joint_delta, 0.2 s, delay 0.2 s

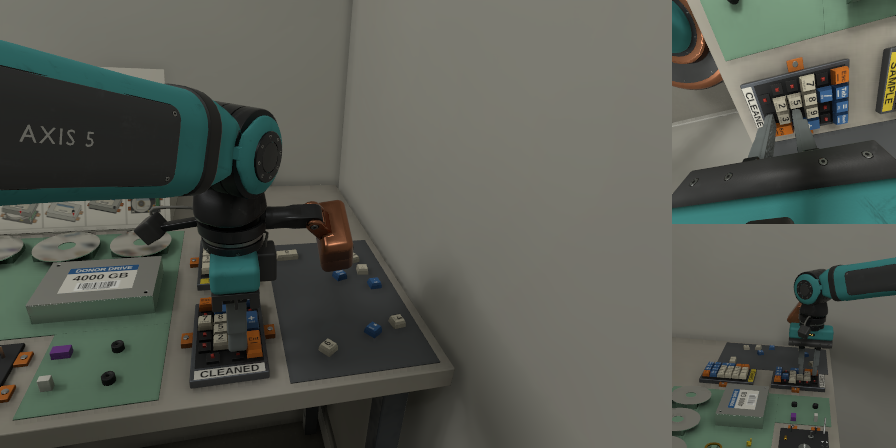R joints -15 -11 119 0 72 54, 513 119 34, 0 0 -100, 64 77 0, 25. Camera 255 -191 379, 74 51 -45, 60 -80 7

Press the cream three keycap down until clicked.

R512485510500505488500
